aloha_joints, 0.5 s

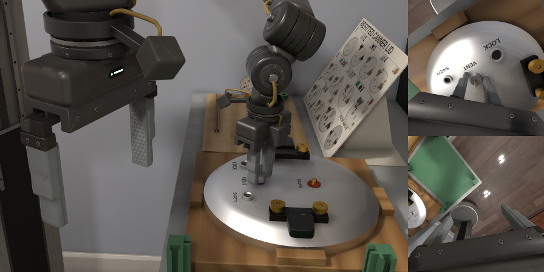R joints 100 44 -113 105 -73 3 150, 502 -329 335, 0 0 -100, 0 -100 0, 110. L joints 55 20 -88 81 -74 -30 132, 459 153 93, 0 0 -100, 24 97 0, 33. Torso joints 944. Base. Camera 777 -625 567, -45 78 -43, 86 50 2
[0.963, 0.353, -1.530, 1.412, -1.285, -0.525, 2.297, 0.30, 1.749, 0.768, -1.978, 1.840, -1.266, 0.050, 2.624, 1.00, 0.944, 0.000, 0.000, 0.000]

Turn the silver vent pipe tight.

[0.935, 0.354, -1.475, 1.405, -1.312, -0.555, 2.525, 0.11, 1.749, 0.768, -1.977, 1.840, -1.266, 0.051, 2.624, 1.00, 0.944, 0.000, 0.000, 0.000]
